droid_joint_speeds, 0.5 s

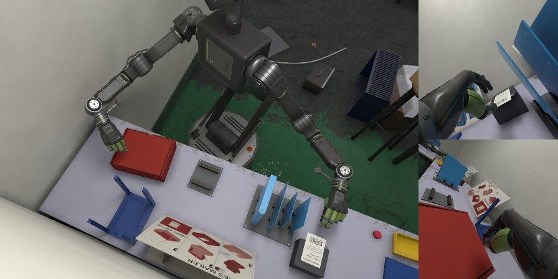R joints 67 11 -41 37 103 -73 -75, 634 -27 150, 5 46 -89, 13 88 46, 0, tips 15 37 124, 18 48 125, 7 44 69, -10 41 61, -22 40 55. L joints -23 34 74 72 113 -48 -76, 247 760 126, 73 28 -62, -57 -25 -79, 31, tips 15 -24 124, 24 -70 125, 6 -70 125, -10 -40 66, -21 -39 60. Torso joints 413. Base. Camera 742 603 1280, -32 -33 -89, -72 69 1

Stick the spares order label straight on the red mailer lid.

[-0.01, 0.01, 0.00, 0.01, 0.00, 0.00, 0.00, 1.00, 0.000, -0.001, -0.002, 0.000, 0.003, 0.002, 0.000, 0.000, 0.000, -0.002, 0.001, -0.003, 0.000, 0.000, 0.000, 0.00, -0.01, 0.00, 0.01, -0.01, 0.00, -0.01, 0.67, 0.000, 0.000, 0.000, 0.000, 0.000, 0.000, 0.000, 0.000, 0.000, 0.000, 0.000, 0.000, 0.000, 0.000, 0.000, 0.000, 0.000, 0.000, 0.000]
